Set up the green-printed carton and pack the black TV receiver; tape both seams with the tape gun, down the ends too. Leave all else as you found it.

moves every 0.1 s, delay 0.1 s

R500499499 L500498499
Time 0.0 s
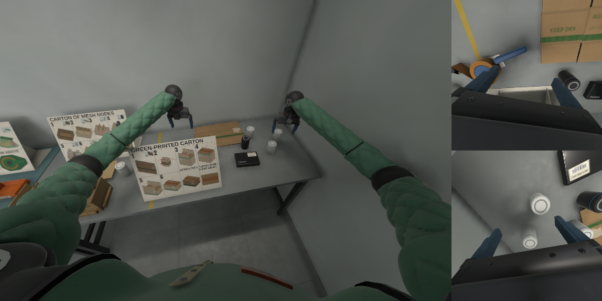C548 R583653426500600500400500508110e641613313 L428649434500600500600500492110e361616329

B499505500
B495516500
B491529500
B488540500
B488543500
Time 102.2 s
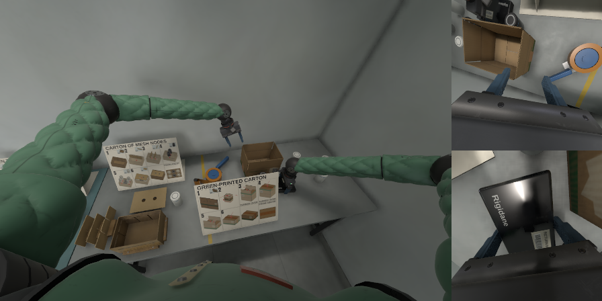C548 R589721374500600500494500600100e660586305 L512661411536593488407534487066e385570360

hold
hold
R499499499500500500492
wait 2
R500473499
R500448499501499500500e510477496
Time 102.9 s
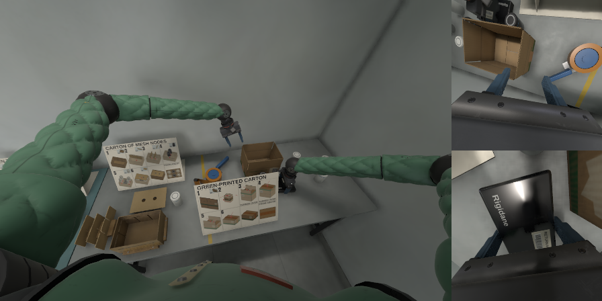C548 R589719374500600500494500600100e661585304 L512661411536593488407534487066e385570360

R500440500501495500500
R499451497501490501500
R499458497502482502500
R501459497503474502500e509480492
R501462496504468503500e509480491
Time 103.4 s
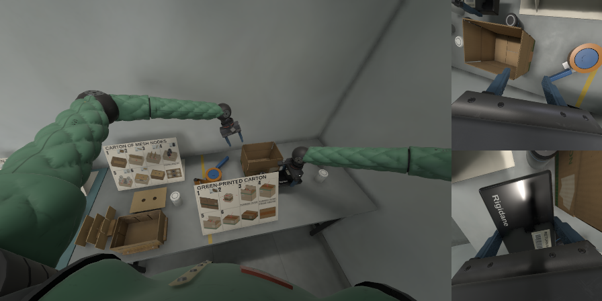C548 R589694374497600503470496595100e669572298 L512661411536593488407534487066e385570360

R501465495504465504500e509481490
R502469494504465504500
R501471495504467503500
R501472496504467503500
R500472497504466503500e504490494
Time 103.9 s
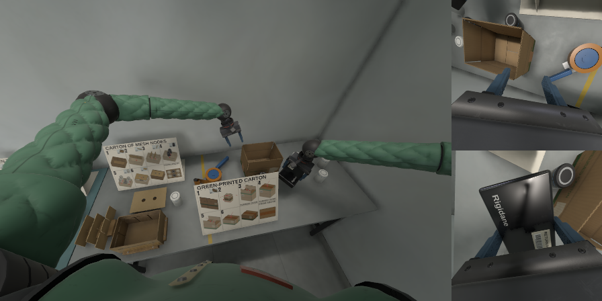C548 R590679372488599506421487560100e675563289 L511661411536593488407534487066e385570360

R497474498503467502500e501489500
R495475500503467502500e498490505
R493478503503467502500e497493507
R491480505504467501500e494495512
R488482507504467500500
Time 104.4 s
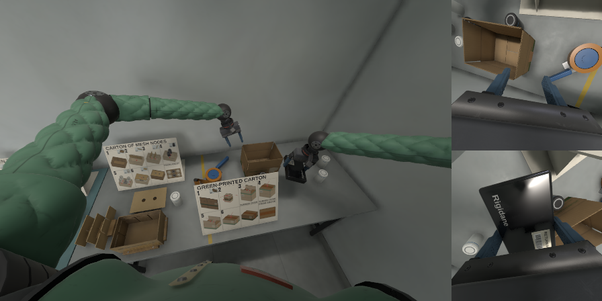C548 R588668373481598503402481505100e676558288 L511661412536593488407534487066e385570361

R486484509503467500500
R483485512503468499500
R481488514503468499500e482497531
R479491517503468498500e478497536
R477492520503468498500e475500538
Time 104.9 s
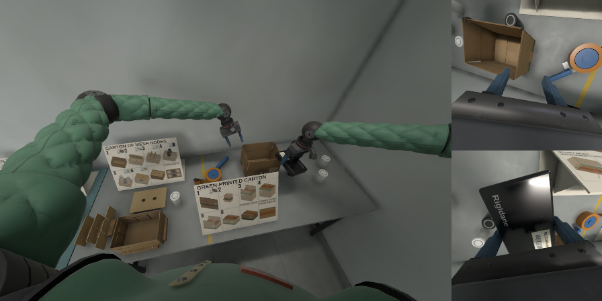C548 R580662380483598498416484449100e670556298 L511661411536593488407534487066e385570360

R474496522503469497500e472502541
R472497524504470497500e469500542
R469499527504469496500
R468496530504468496500
R467500529504468495500
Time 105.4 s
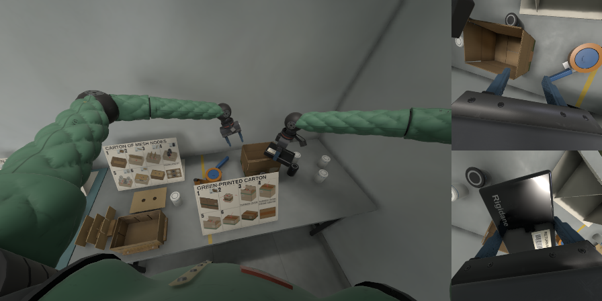C548 R566662393490599496455492411100e657555316 L512661411536593488407534487066e385570360

R467501530504468495500e459505541
R465502532504466495500e453504543
R466504531504467496500e455505538
R473510524504475497500
R485519512502486498500
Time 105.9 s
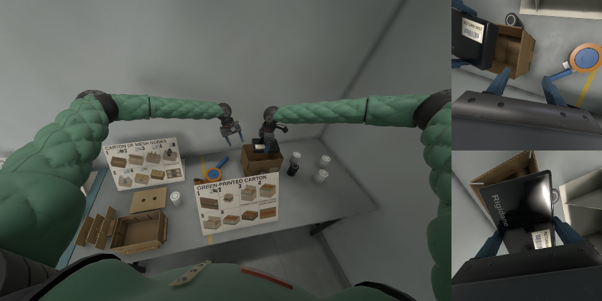C548 R550665408499600499509499400100e638555333 L512661411536593488407534487066e386570360

R495514504501494499500
hold
hold
hold
hold
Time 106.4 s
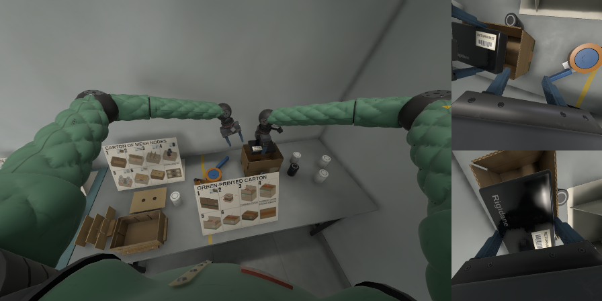C548 R548669410500600500514500401100e636558335 L512661411536593488407534487066e385570360

hold
R499513499
R500527499
R501536498e485526508
R501534500e483524509
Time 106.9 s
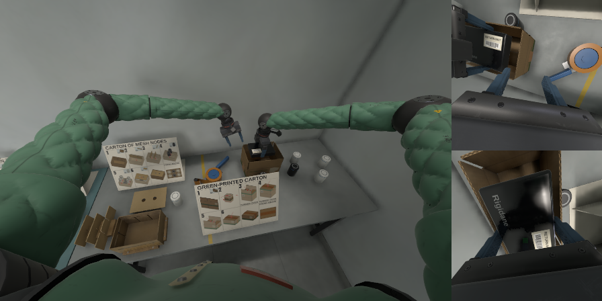C548 R549678410500600500514500401100e634563336 L512661411536593488407534487066e386570360

R500535499e483527508
R500535499e483529507
R499534498e484526506
R499533499e483526506
R500533499e483528505
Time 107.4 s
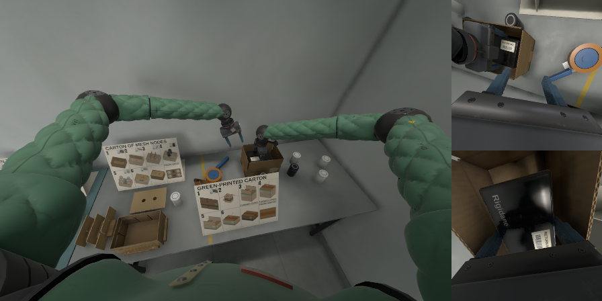C548 R549698410500600500514500401100e629574338 L512661411536593488407534487066e385570360

R500530499e483525505
R500528498
R499526498
R500522499
R500521499
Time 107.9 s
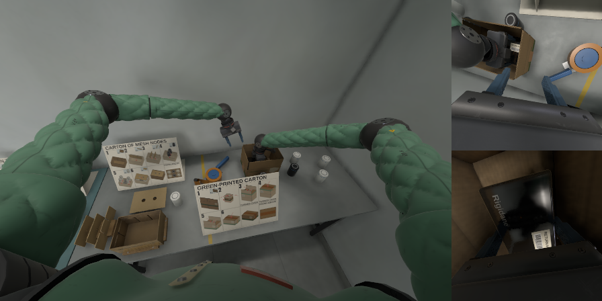C548 R549713410500600500514500401100e624583338 L512661411536593488407534487066e385570360

R500514498
hold
hold
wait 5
R500498498
R500500498
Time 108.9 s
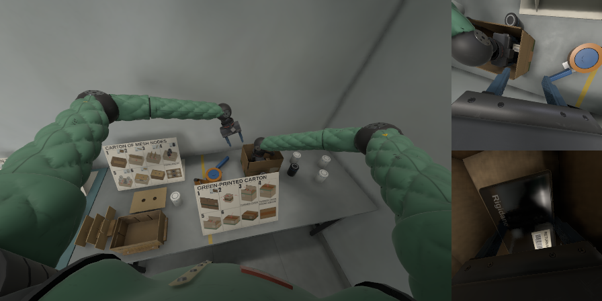C548 R549717410500600500514500401100e623586338 L512661411536593488407534487066e386570360

R500502499
R500502499
R500502499
R500502499
R500501499
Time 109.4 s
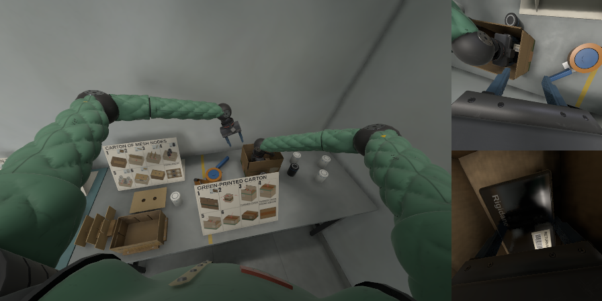C548 R549719410500600500514500401100e623588338 L512661411536593488407534487066e386570360

R500497499
hold
hold
hold
hold
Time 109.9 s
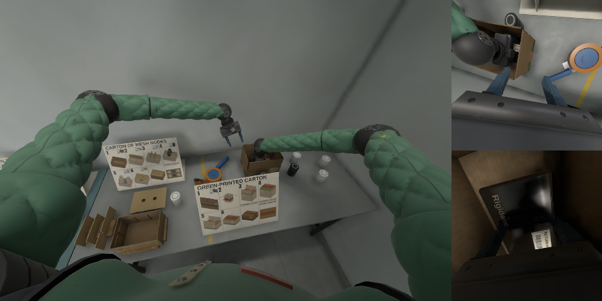C548 R549719410500600500514500401100e623588338 L512661411536593488407534487066e386570360

hold
R500498499500500500510
hold
hold
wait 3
R500495498
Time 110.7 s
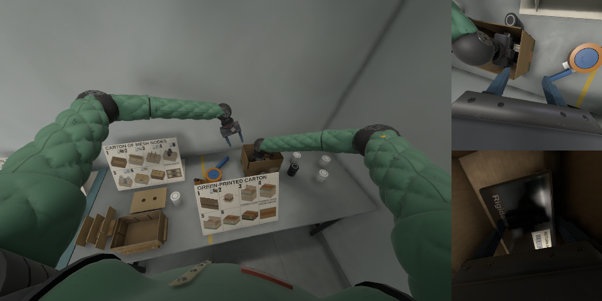C548 R549719410500600500514500401110e623588338 L512661411536593488407534487066e386570360

R500483498
R500468499
R499452499e507478502
R499442498e509471502
R500437499e509470501
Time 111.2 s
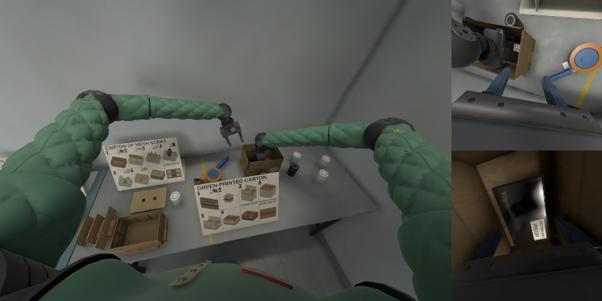C548 R549702410500600500514500401110e629577337 L512661411536593488407534487066e385570360

R499435499e510470499
R500436499e508472499
R499445498e506476499
R500467499
hold
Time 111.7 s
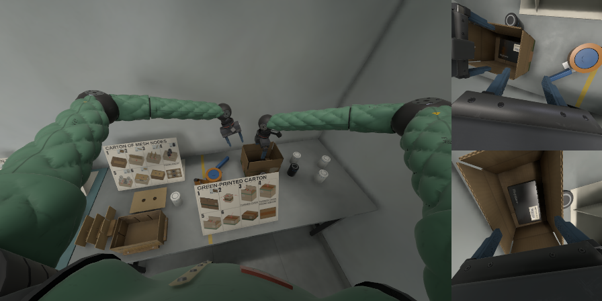C548 R549674410500600500514500401110e636561335 L512661411536593488407534487066e385570360

R500498499
hold
R503495500500500501490 L507501499500500500534
R512485501500500503500 L531508502
R526478502500500506500 L551518504e556521515
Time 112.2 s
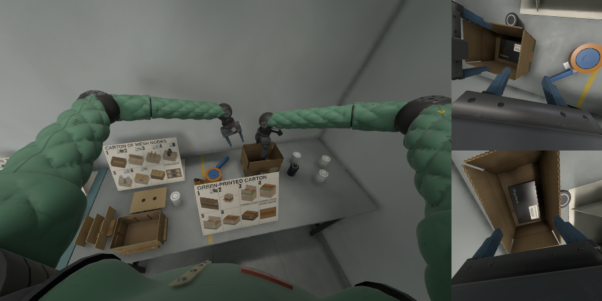C548 R551672410498600500514500401100e638561333 L517662412536592488407534486087e390571361

R546483505499500510500 L555528503e562525514
R560494507498500513500 L541529503e549524508
R566499508498500515500 L523518501
R558502506498499514500e523521474 L506504500
R547509505499500511500e512521484
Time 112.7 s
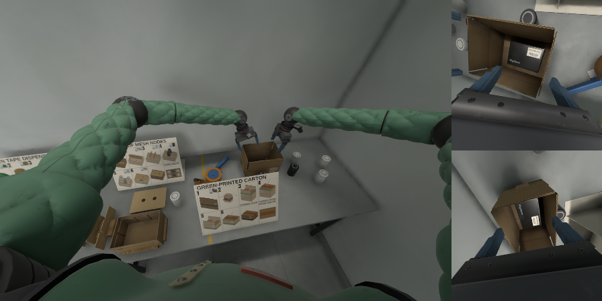C548 R578669414476597497515500401100e654565316 L533673413535593487407534487100e405578365

R530514503499500508500
R515510502
hold
L500499499
hold
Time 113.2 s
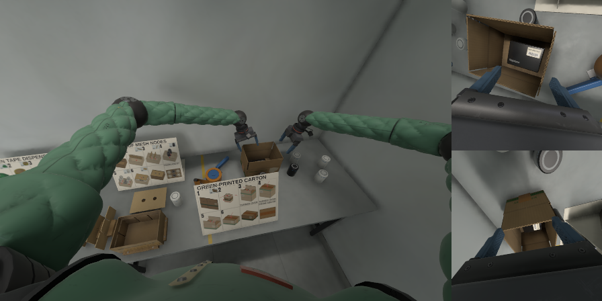C548 R587673416469595495515500401100e658569313 L533673413536593488407534486100e406578365

hold
hold
R497498498 L498497498
hold
hold
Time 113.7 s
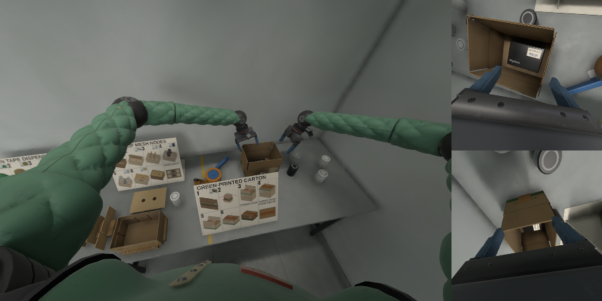C548 R587673415469595496515500401100e657569313 L532673413536593488407534487100e406578365

R499498499
hold
L499499499
R499510499 L499506499
R499526499 L500516499
R497532498500501501500e485522512 L503518500
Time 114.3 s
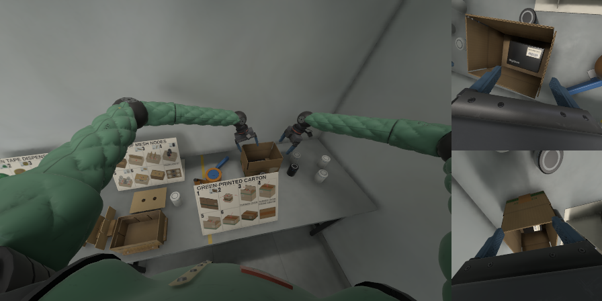C548 R587678416470595495515500401100e656572314 L533676413536593488407534487100e407580365

R494525499 L508510501
R490512498500500502500 L511502501
R485504496500500503500 L511498500
R488498496 L507497499
R493497497500500501500 L503497499
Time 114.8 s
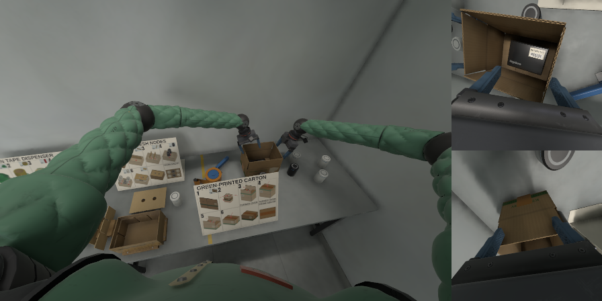C548 R582685414466594495514500401100e654576315 L537679414536593487407534486101e411583365

hold
hold
hold
hold
R491502498499500505500 L507501500e518506501
R484504497499500511500 L515504501
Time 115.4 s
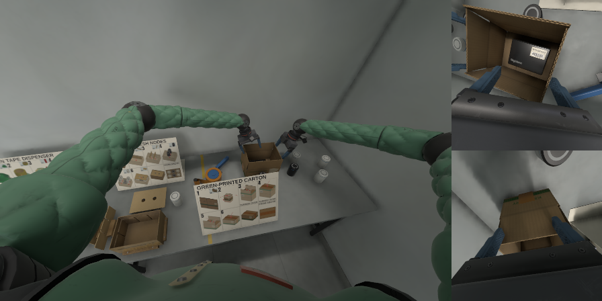C548 R581686415463593495514500401100e654577315 L538679414536593488407534486101e413583366

R481508496498500513500 L519507501
R482511497498500514500 L518511501
R481514497498500515500 L517516501
R482517497498500515500 L517522501500500500500
R486515497499500509500e484526506 L514529501499500507500e547517498
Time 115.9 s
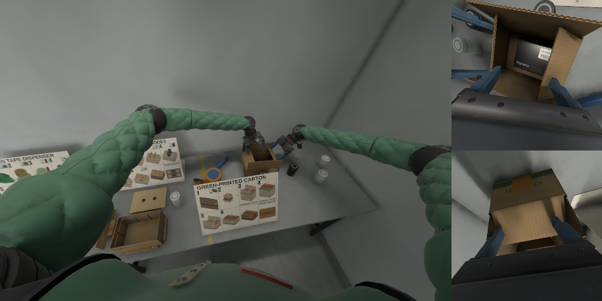C548 R573692414442581492514500401100e652591314 L548686416535593488407533487100e424588366

R490512497e486516508 L511533500498500514500e561512498
R494507498e488509509 L507526499498500517500
R496503498500500500500 L504517499498500515500
L501512499498500513500
L499511498499500512500
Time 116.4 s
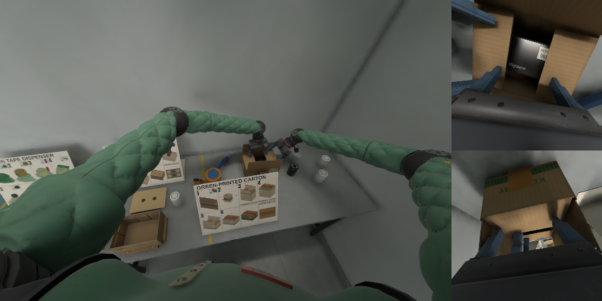C548 R570695413439579491514500401100e650593314 L551697417510598484401507486100e446589366

L498508498499500508500
hold
L498502498500500500500
L498501498
hold
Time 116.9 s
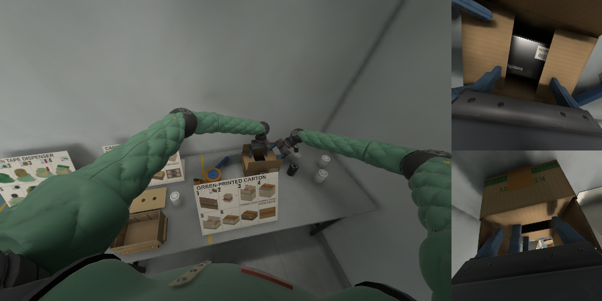C548 R570695413439579491514500401100e650593314 L551699417502599483401500486100e451589365

hold
R501498499
hold
hold
R499499499
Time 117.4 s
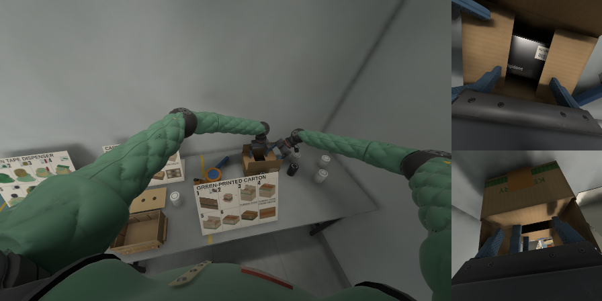C548 R570695413439579492514500401100e650593314 L551699417502599483401500486100e451589365

hold
hold
R508477498500500500460
R516457495500500500460e511483496
R521447493502500500460e518476490
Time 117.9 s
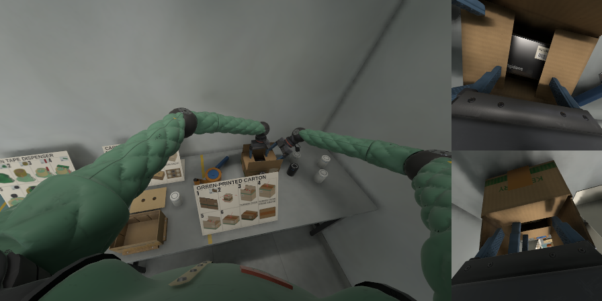C548 R574687413439579492514500401081e654589311 L551699416502599483401500486100e451589365

R516454487503500499460e518479486
R506471474509502497460e523485476
R496486460515503494460e527485468
R490497450518503493470
R488499451519503494500
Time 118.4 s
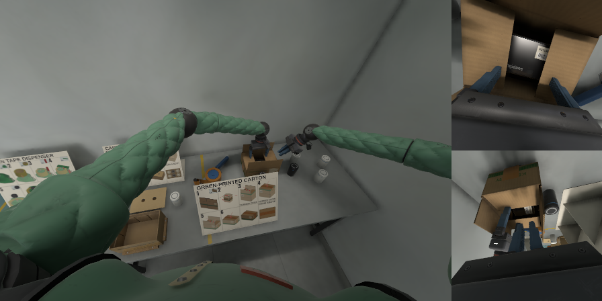C548 R576675398445583509511518402000e669577295 L551699417502599483401500486100e451589365

R490509460516502496500
R492519471511502497500
R494516497506501498500e494508508
R495508518
R495505528
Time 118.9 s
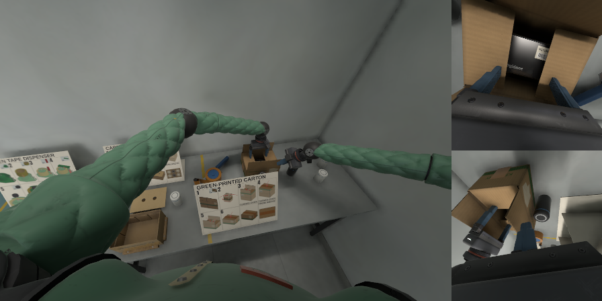C548 R573681391449582526510535407000e672577290 L551699417502599483401500486100e451589366

R495510527
R496516523
R497522520
R498527516e481518522
R498527513e482519519
